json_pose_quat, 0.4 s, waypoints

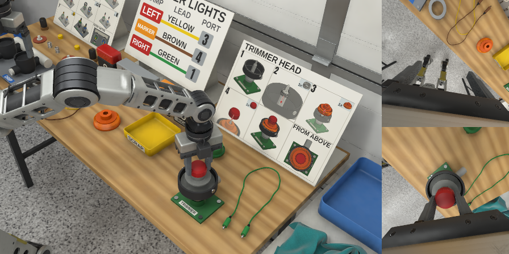R 216 -691 146, 0 0 -100, 59 -81 0, 44. L 398 -66 296, 0 0 -100, 0 -100 0, 110. Camera -535 -872 981, 72 19 -67, 26 -97 0
{"right": {"position": [0.216, -0.691, 0.146], "rotation": [0.000, 0.951, 0.309, 0.000], "gripper": 0.044}, "left": {"position": [0.398, -0.066, 0.296], "rotation": [0.000, 1.000, 0.000, 0.000], "gripper": 0.110}}

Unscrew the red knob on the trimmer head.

{"right": {"position": [0.216, -0.690, 0.146], "rotation": [0.000, 0.699, 0.715, 0.000], "gripper": 0.034}}
